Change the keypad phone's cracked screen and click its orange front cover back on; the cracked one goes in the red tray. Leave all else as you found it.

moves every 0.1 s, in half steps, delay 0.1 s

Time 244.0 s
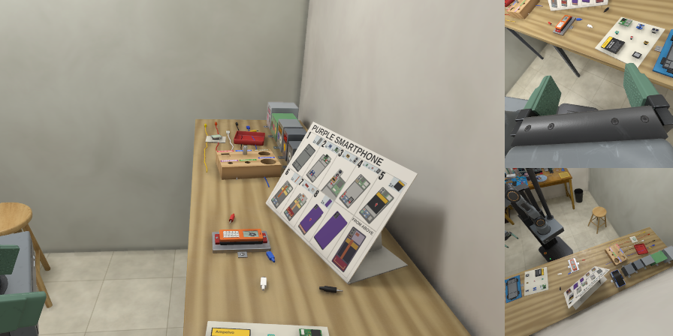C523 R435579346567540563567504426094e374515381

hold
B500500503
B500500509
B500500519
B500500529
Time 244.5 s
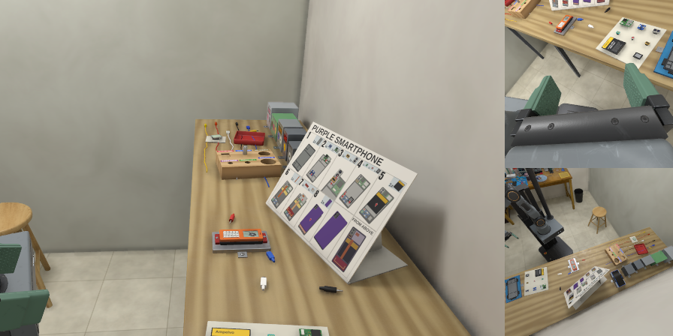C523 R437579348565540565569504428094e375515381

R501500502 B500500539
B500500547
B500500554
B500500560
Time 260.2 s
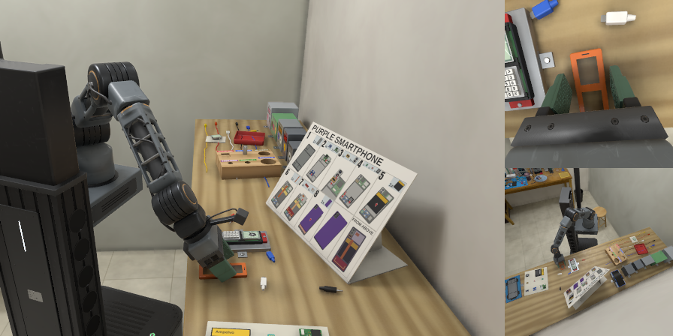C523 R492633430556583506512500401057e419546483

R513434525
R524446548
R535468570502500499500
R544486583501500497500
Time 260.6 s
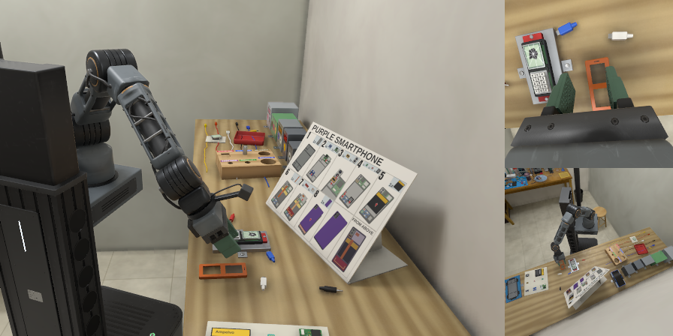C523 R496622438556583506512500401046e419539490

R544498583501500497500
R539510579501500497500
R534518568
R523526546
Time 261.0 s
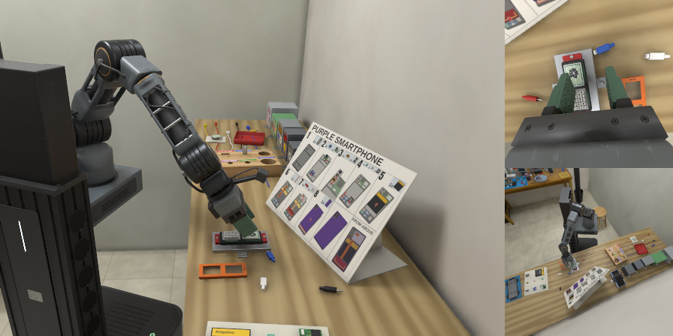C523 R505622455558581507511500401046e422536497

R512526523
R504516509
hold
R500500500
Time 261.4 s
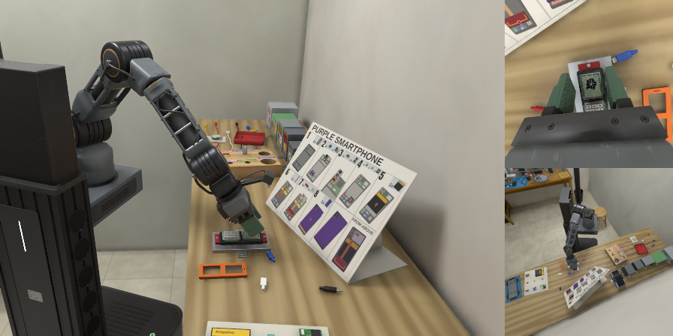C523 R508626460558581507511500401046e424537498

hold
R500502500499500498495
R500508500
R500516500
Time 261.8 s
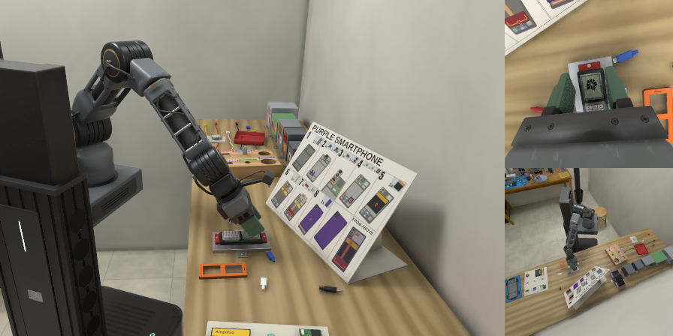C523 R508627460558581507512500401046e424537498

R499518498
R500516500
R500510500
hold
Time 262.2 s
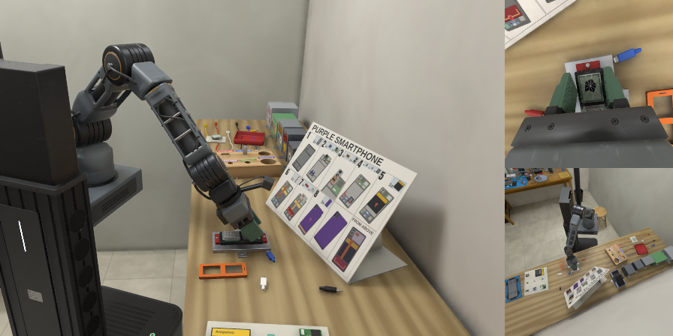C523 R508631460558581507511500401041e425539497

hold
R500498500500500500493
hold
R500500500500500500493
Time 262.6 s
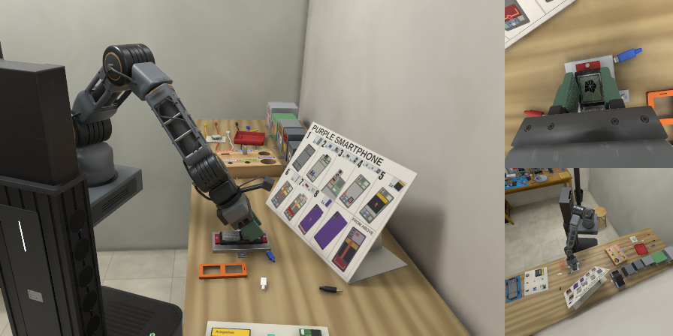C523 R508630460558581507511500401034e425539497

hold
R500500500500500500493
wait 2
R500486500
R500470500
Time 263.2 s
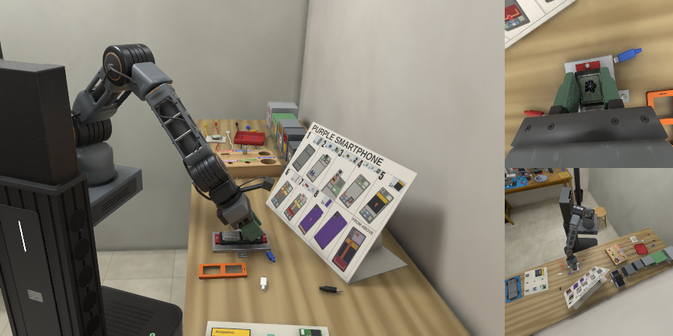C523 R508629460558581507511500401033e425538497

R500464500
R500468500
R500480500
hold
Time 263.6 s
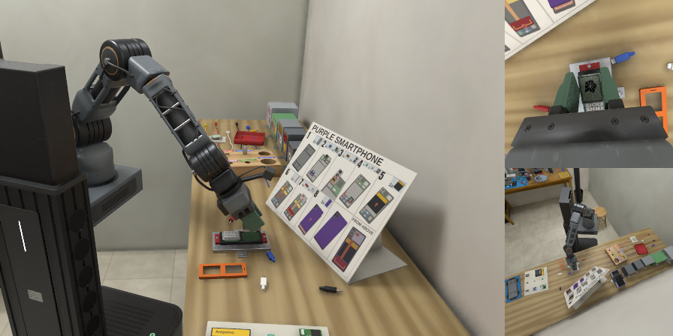C523 R508623460558581506511500401033e423536499

hold
R500484509502500499500
R498466523501500497500
R496456551499500494500
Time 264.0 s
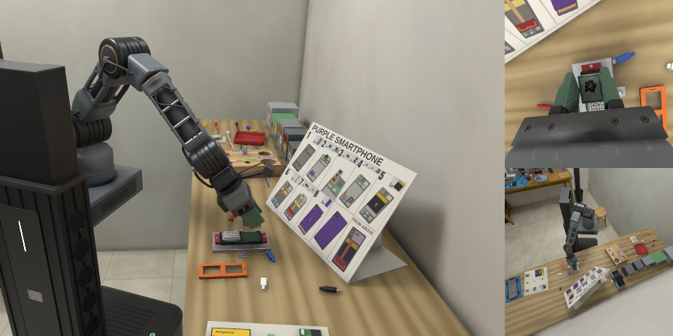C523 R508619462559580507511500401033e421533501

R498456577498500492500
R497458593500500491500
R496462598499500489500
R496464598497500490500
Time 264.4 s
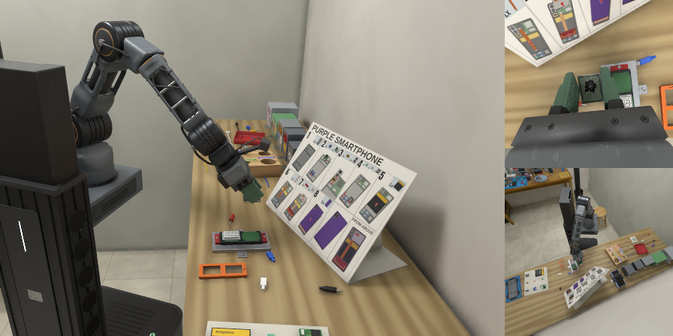C523 R507611481565576506511498401033e415524512

R496466598497498490500
R496468603497498490500
R496470603498496492500
R496472603498496492500
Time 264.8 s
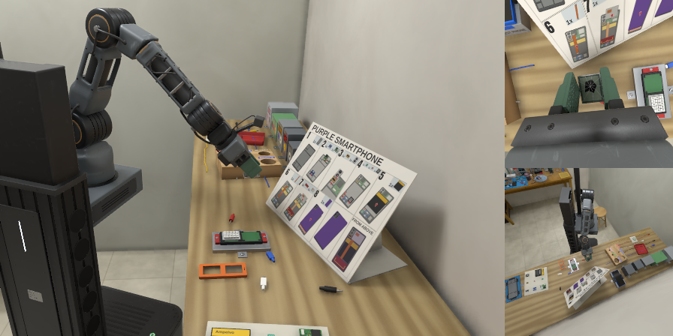C523 R506604503570572505512495401033e407519523

R495476601498496492500
R495478606498494492500
R495480606498492492500
R497484605499492494500
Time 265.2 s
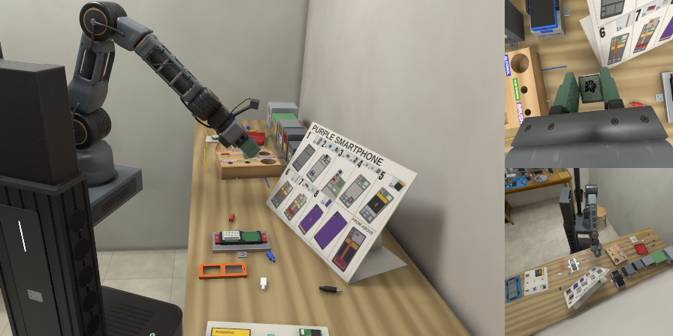C523 R505599525574567506516492402033e401516530

R497486605498494496500
R495488606498494496500
R494490608499492498500
R496496607499492498500
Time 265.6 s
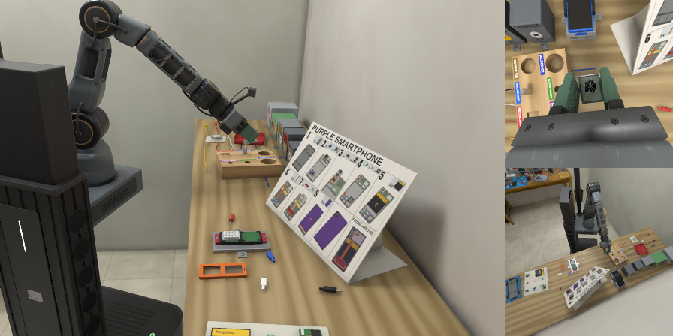C523 R504596548575565509520491402033e398515535

R497498606500492500500
R496500607499494503500
R495502606499494503500
R494508608499494503500
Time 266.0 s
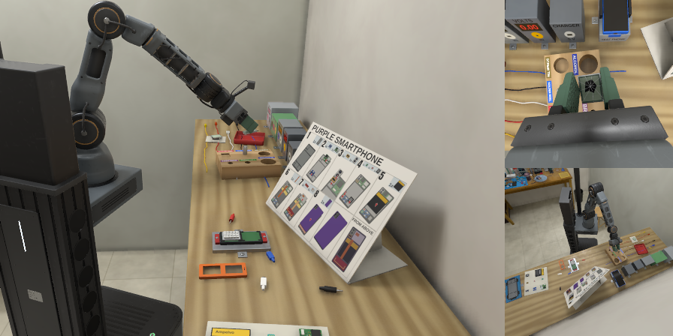C523 R504596571574566512525490404033e401516541

R497508605497496504500
R496512603498498505500
R495516606499498507500
R495518606499498507500
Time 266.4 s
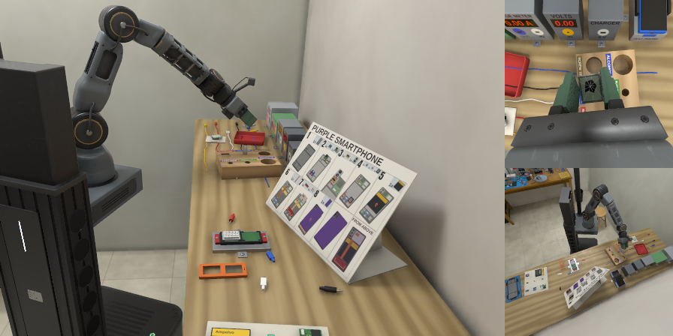C523 R503599594571569512527490404033e407520550

R494520604499498507500
R496522603501500506500
R496524603502500508500
R496528603502500508500
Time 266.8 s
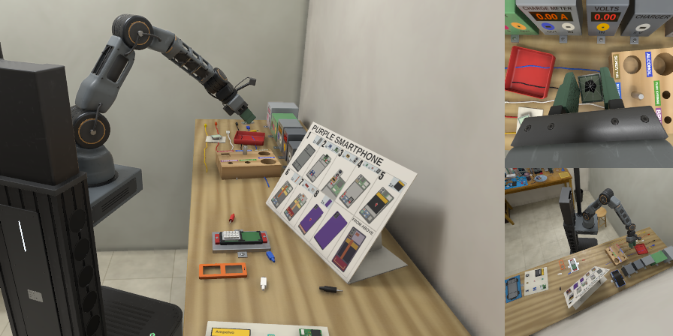C523 R502604617567573512527491404033e413527562

R495530601503502510500
R497532600503502510500
R495534601503502510500
R495536597504502509500
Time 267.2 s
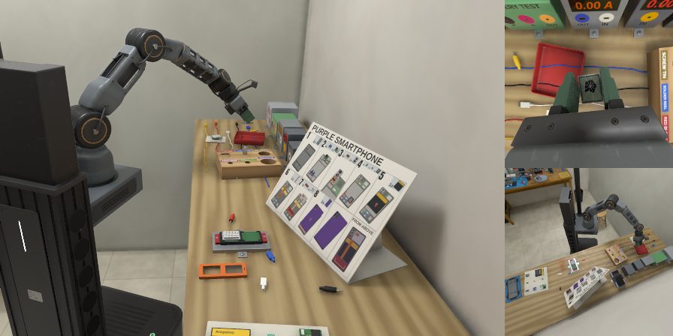C523 R501611639561578512526495404033e418539575

R497534587506500508500
R498526568505500506500
R499520547504500504500
R498510523
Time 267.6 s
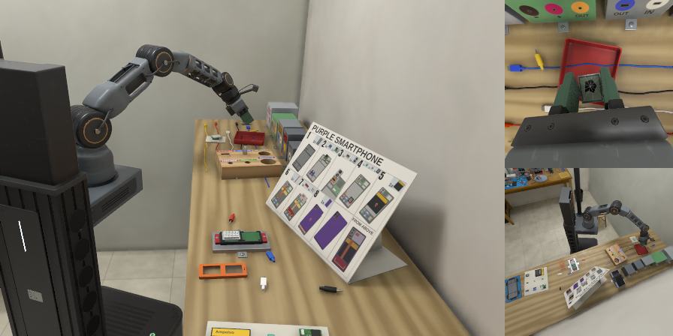C523 R500617654557581515526499403033e421551584

hold
R500498500
hold
R502502499
R509516496
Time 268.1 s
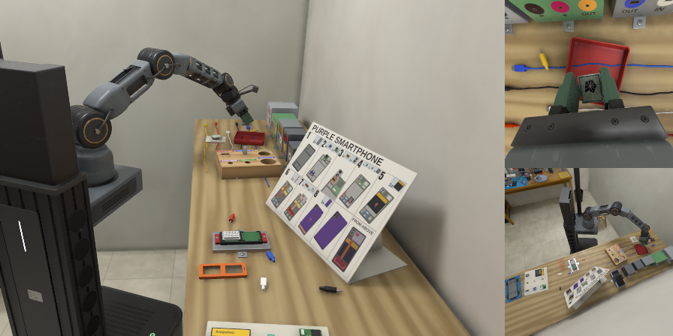C523 R500617655557581515526500403033e421551585

R515536495
R521556494
R521562494
R514554497
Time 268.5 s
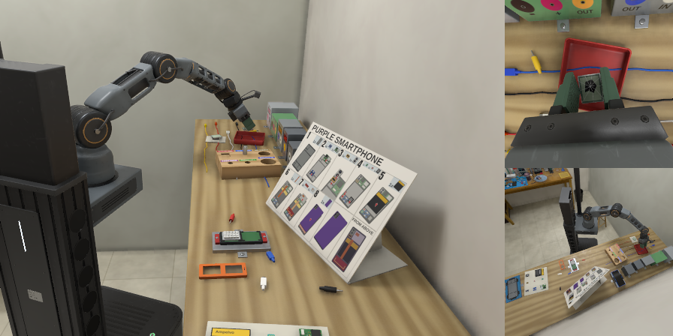C523 R504626654557581515526500403033e425557586

R504542500
R500528500
R499520498
hold
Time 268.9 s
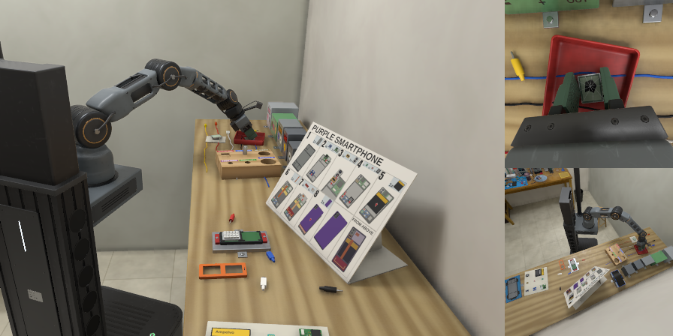C523 R505634654557581515526500403033e426561587

hold
hold
R500504500501500502511
R500500500
hold
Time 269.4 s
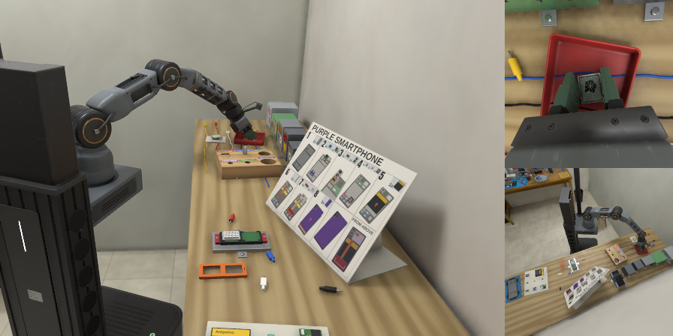C523 R505634654557581516526501403033e426561587

hold
hold
hold
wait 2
R498482501
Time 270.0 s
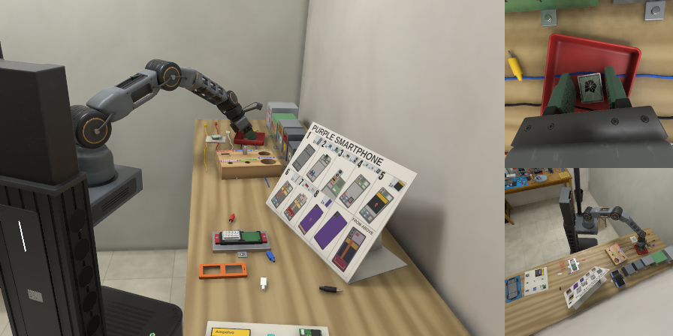C523 R505634654557581516526501403044e426561587

R498462501500500500518
R488438499
R474428497498496501500
R447434497498492501500
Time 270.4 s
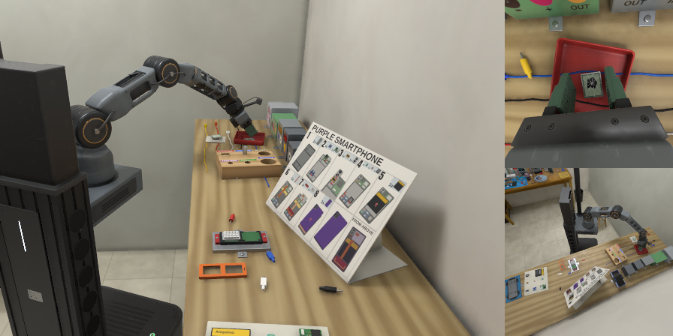C523 R503625653557581516526501404044e423553585

R424448496498488501500
R410464494500488500500
R407474493501488502500
R410490494499486503500
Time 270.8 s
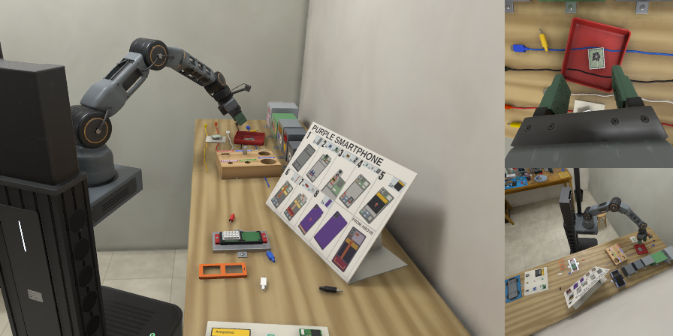C523 R487615652555581520534500406062e412538579

R419504494499488503500
R445520496498492501500
R472526498498496501500
R491520500
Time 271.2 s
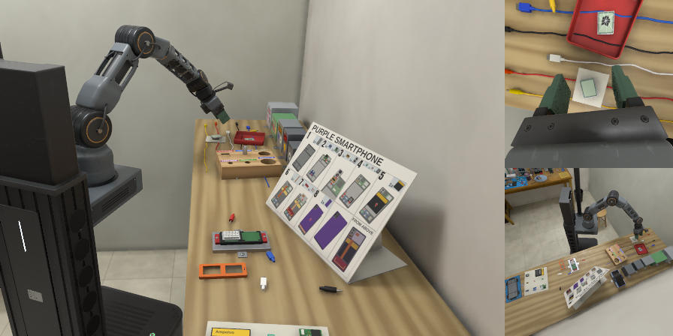C523 R472616652553582524541500409062e407534578

hold
hold
hold
R496520502500498500493
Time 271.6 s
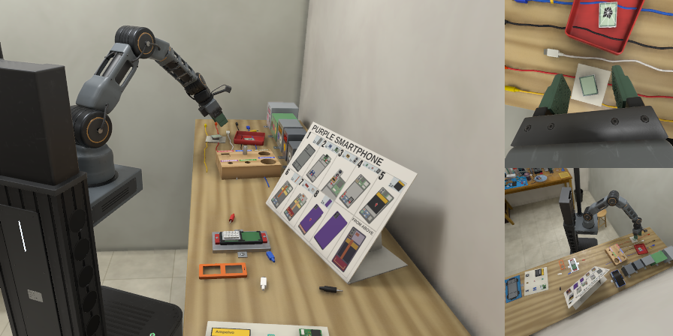C523 R472618652552582524542500409062e407534578

R492540506500494500500
R491554509501492502500
R491552509501492502500
R493546504500496500493
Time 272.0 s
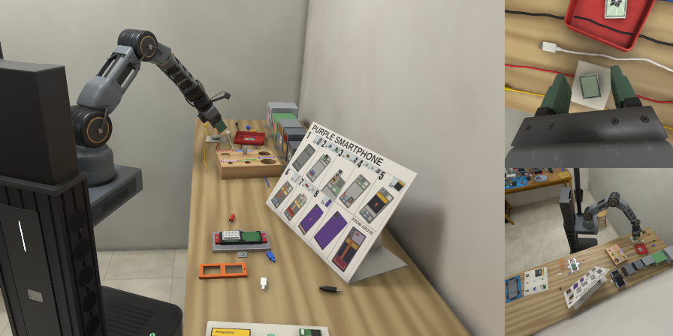C523 R470628653550582526546500411055e409538581

R495532503500498500493
R498516501502498499494
hold
R500500500500500500500
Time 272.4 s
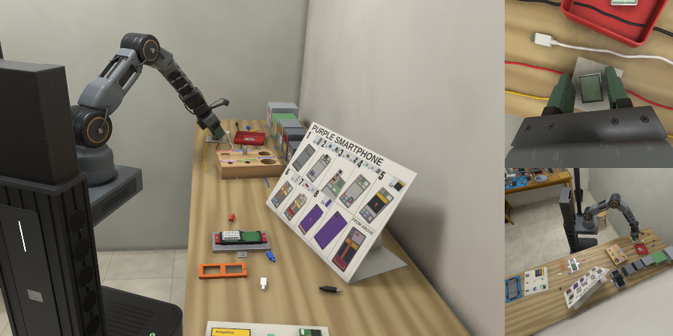C523 R469633653551582527547500412046e410540583

R500498500500500500493
hold
R500500500500500500493
hold
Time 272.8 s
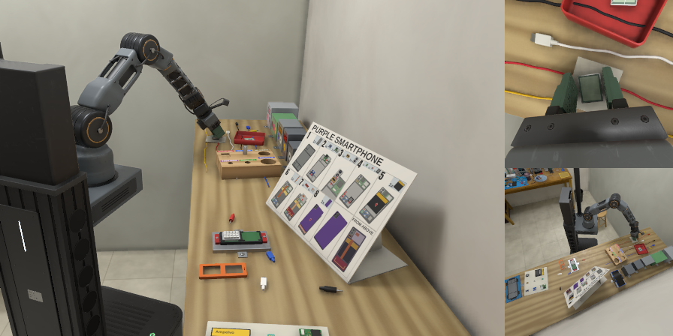C523 R469632653551582527547500412034e409540583

R500500500500500500493
hold
R500500500500500500493
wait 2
R500486500
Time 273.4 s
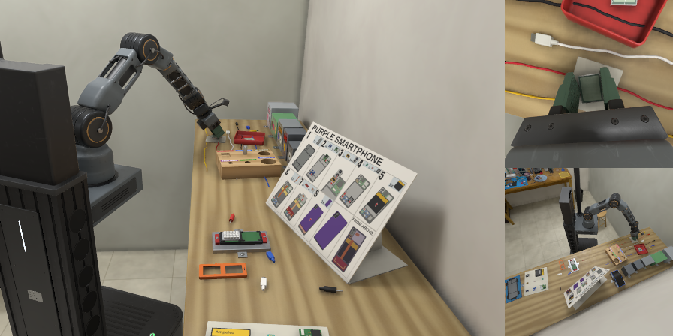C523 R469632653551582527547500412033e409540583

R500470500
R500462500
R500468500
R500482500
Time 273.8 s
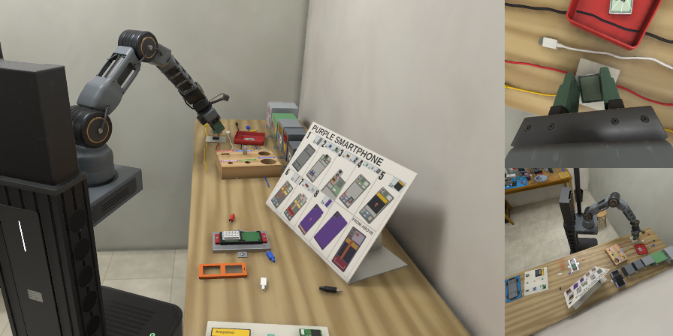C523 R469626653551582527547500412033e408537581

hold
hold
hold
R502482490
R505464475499500498500
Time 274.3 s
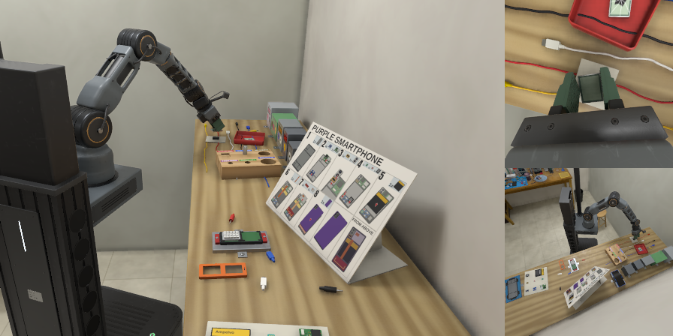C523 R469625653551582527547500412033e408536579

R512454447500500496500
R517456422501500493500
R520458405501500493500
R519460399501500493500
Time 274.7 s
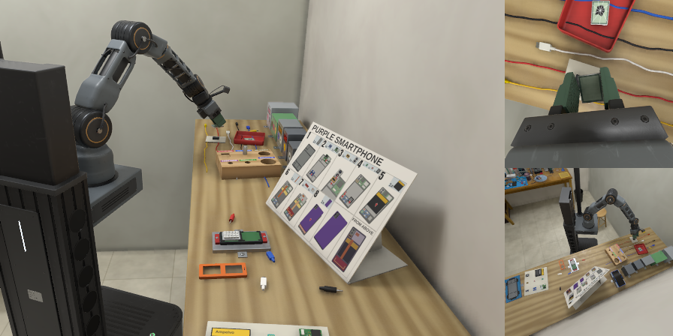C523 R472615640554580528547499412033e405526568

R520464398503502492500
R520466398503504492500
R520468398504504494500
R521470395504504494500
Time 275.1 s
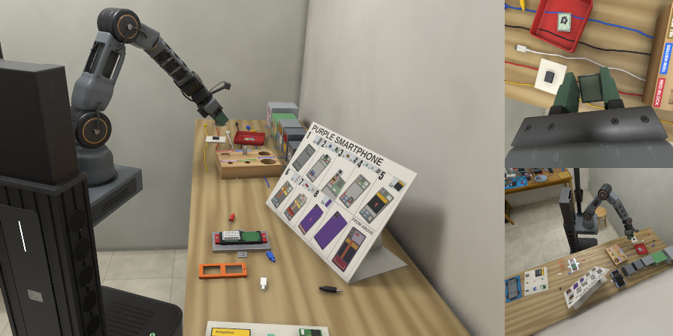C523 R476608618559576529546498411033e399518553

R521474395503506492500
R523476394503508492500
R522480393502508495500
R522482393502508495500
